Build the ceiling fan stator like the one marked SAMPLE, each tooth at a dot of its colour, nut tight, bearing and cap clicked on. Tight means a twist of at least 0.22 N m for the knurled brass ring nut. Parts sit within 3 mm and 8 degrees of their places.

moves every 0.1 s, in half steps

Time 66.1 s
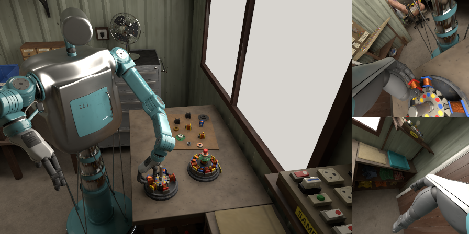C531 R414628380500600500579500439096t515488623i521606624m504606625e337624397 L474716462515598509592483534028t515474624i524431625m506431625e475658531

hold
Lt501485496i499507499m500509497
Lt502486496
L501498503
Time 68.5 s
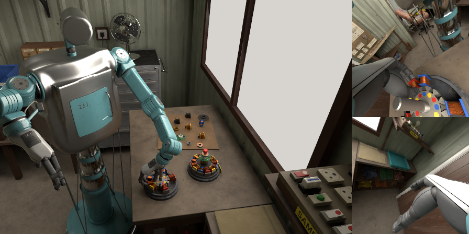C531 R414628380500600500579500439096t515488623i521606624m504606625e337624397 L474721463502600505594496535024t515471624i523434625m506431625e474658529

hold
Lt500491498i500504499m500507498
L502498501t500498500i500501500m500502500
L502490501t500501500i500499500m500499500
L500480500t500501500i500499500m500498500
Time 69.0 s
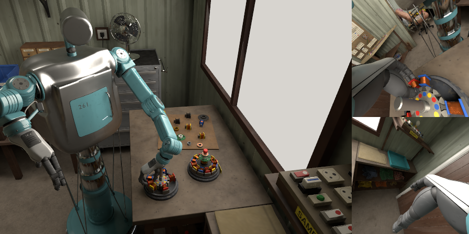C531 R414628380500600500579500439096t515488623i521606624m504606625e337624397 L475719463502600506594496535026t515472624i523432625m507430626e474658530

L501460498t500502500i500498500m500498500
L501442498t500503500i500497500m500497500
L500430500t500508500i500495500m500496500
L498428504501500503500m500498500
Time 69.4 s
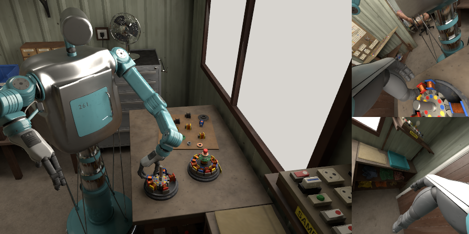C531 R414628380500600500579500439096t515488623i521606624m504606625e337624397 L475707463503600505594496535035t515477624i524428625m507426626e477657532

L503432514e525484519
L509442530498498504500i500499500e535484536
L515462558497496507500e535498566
L523482587495494511500
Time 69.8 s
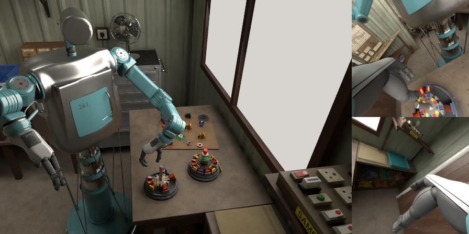C531 R414628380500600500579500439096t515488623i521606624m504606625e337624397 L477696472499600504593500537039t515480624i524427625m507426626e483655540

L529504614493494512500
L533518630492492514500
L534532637494490515500
L535540636492490514500
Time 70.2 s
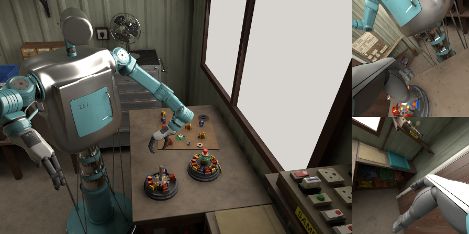C531 R414628380500600500579500439096t515488623i521606624m504606625e337624397 L484701499489599497590511543039t515480624i524427625m507426626e485659568

L535544636492492514500
L534546637492492514500
L534546637492490514500
L534546633493490512500
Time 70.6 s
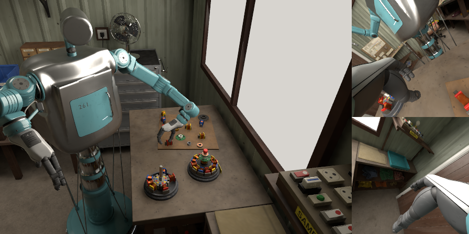C531 R414628380500600500579500439096t515488623i521606624m504606625e337624397 L491710528479597489585523548039t515480624i524427625m507426626e480657592

L531542619494492510500
L525538601494492508500
L517528570495494507500
L510518543
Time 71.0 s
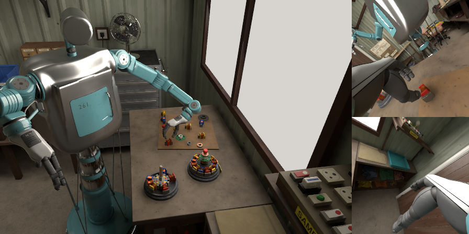C531 R414628380500600500579500439096t515488623i521606624m504606625e337624397 L495717547474595483580531551039t515480624i524427625m507426626e477654601

L505508519499500502500
hold
hold
hold
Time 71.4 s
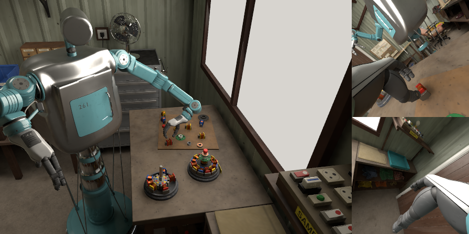C531 R414628380500600500579500439096t515488623i521606624m504606625e337624397 L496718548474595483580531551039t515480624i524427625m507426626e476654602

hold
hold
hold
L499500497
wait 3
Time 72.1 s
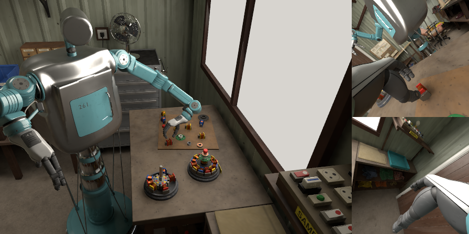C531 R414628380500600500579500439096t515488623i521606624m504606625e337624397 L495718548474595483580531551039t515480624i524427625m507426626e476654601

L500520500
L500536500
L500538500
L500532500
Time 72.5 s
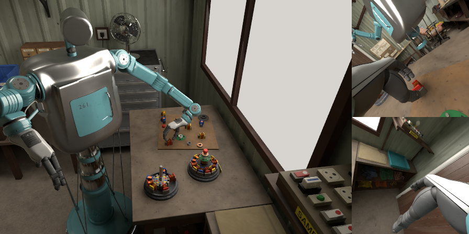C531 R414628380500600500579500439096t515488623i521606624m504606625e337624397 L495723548473595483580531550039t515480624i524427625m507426626e476657598

L499518502
L500506500
hold
hold
L500500500t500497500i500502500m500504499
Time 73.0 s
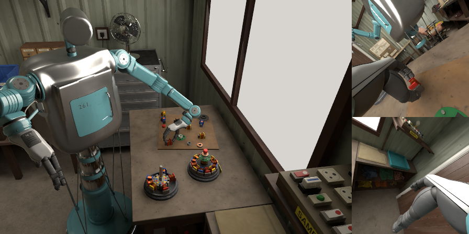C531 R414628380500600500579500439096t515488623i521606624m504606625e337624397 L495726548474595483580531551039t515480624i524427625m507426626e476658597

Lt500492500i500508500m500509499
L500502500t500488500i500512500m500512500
Lt501498500i500500499m500500499
Lt501492498i499500499m499501498
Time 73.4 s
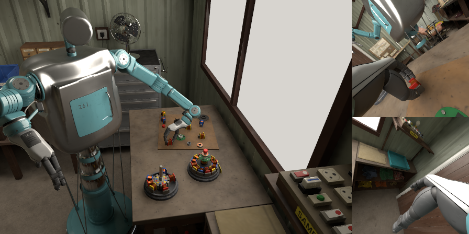C531 R414628380500600500579500439096t515488623i521606624m504606625e337624397 L495726548474595483580531551031t515477625i524431626m507431626e476658597

Lt502486496i499503498m499504497
Li499505499
Lt501486496i499509498m500509497
L499494497501498498500m500509498
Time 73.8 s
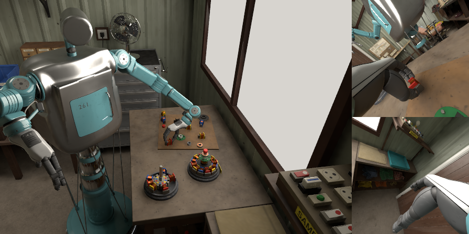C531 R414628380500600500579500439096t515488623i521606624m504606625e337624397 L495726548474595484580531551029t515474624i523430625m506430625e476658597

L499488493502496496500m500508498
L495480481506488492500
L487472462510478487500e490476541
L478464439517462481500
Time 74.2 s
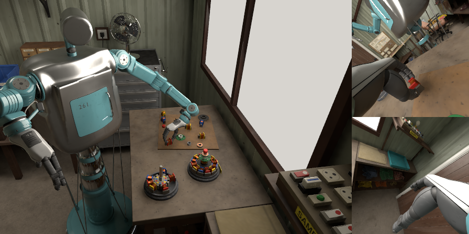C531 R414628380500600500579500439096t515488623i521606624m504606625e337624397 L494722544481597486577523559029t515475624i523431625m506432625e475655603

L466464419522450479500
L458468403523440481500
L451472393519434486500
L451478383509428493500e479544476
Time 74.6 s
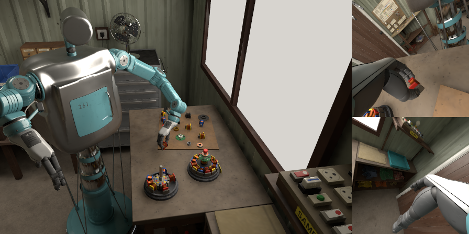C531 R414628380500600500579500439096t515488623i521606624m504606625e337623397 L487716525498600499548502588029t515475624i523431625m506432625e473652608

L455484373501422498500e461578452
L465490369489420500500t500485496i500507499e442592435
L479494372477422499500e420596426
L494500389471432497500
